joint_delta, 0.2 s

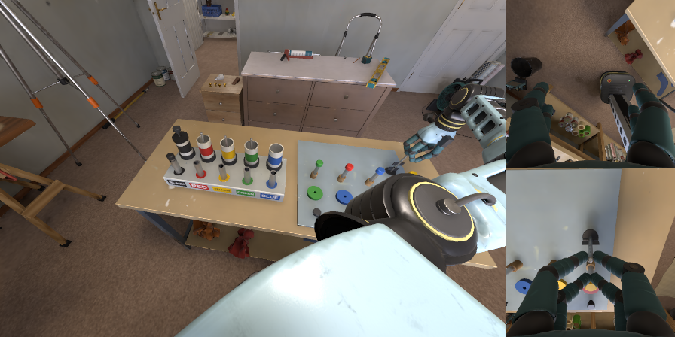R joints 100 115 -99 56 87 -88 76, 113 -770 133, -1 0 -100, -71 -71 0, 5, tips 18 -11 131, 19 10 131, -19 6 131, -19 -7 131. L joints -16 130 20 98 -52 84 -71, 442 360 323, 0 0 -100, 0 -100 0, 112, tips 19 66 131, 19 -66 131, -19 -66 131, -19 66 131. Torso joints 721. Base. Head -35 52. Camera 113 -45 594, 50 -36 -79, -58 -81 0

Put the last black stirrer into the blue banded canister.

R490503528511493481506495t500516491i500476486m500477485r500523485
